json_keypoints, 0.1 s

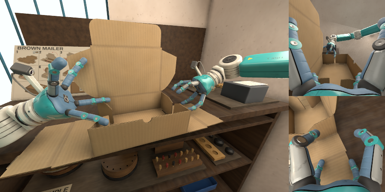R 552 -192 47, 2 82 -57, 56 -48 -67, 96, tips 0 -56 123, 56 0 123, 0 54 123, -56 0 123. L 422 89 137, 18 -92 35, -74 11 66, 126, tips 0 94 108, 94 0 110, 0 -92 112, -91 0 113. Base. Head -5 21. Camera 169 -8 203, 93 -7 -35, -8 -100 0
{"right": {"points": [549.4, -290.1, 115.4, 519.0, -163.6, 86.2, 584.3, -219.6, 7.7], "thumb": [0.0, -55.6, 122.8], "index": [56.2, 0.0, 123.2], "middle": [0.0, 54.3, 123.3], "ring": [-56.2, 0.0, 123.0]}, "left": {"points": [400.8, 199.2, 94.4, 368.2, 97.0, 185.1, 476.1, 80.7, 88.0], "thumb": [0.0, 93.6, 108.1], "index": [93.8, 0.0, 109.8], "middle": [0.0, -91.7, 112.4], "ring": [-91.4, 0.0, 112.7]}, "base": [0.0, 0.0, 0.000], "head": [-0.080, 0.358]}

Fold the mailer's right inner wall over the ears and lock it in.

{"right": {"points": [548.5, -291.2, 111.3, 514.4, -161.0, 87.1, 586.0, -225.2, -2.5], "thumb": [0.0, -55.5, 123.5], "index": [56.3, 0.0, 122.6], "middle": [0.0, 69.0, 120.4], "ring": [-55.9, 0.0, 122.7]}, "left": {"points": [401.6, 203.6, 84.4, 370.8, 98.8, 172.7, 477.9, 86.1, 74.1], "index": [94.3, 0.0, 108.7], "middle": [0.0, -103.8, 93.5], "ring": [-104.2, 0.0, 94.3]}}
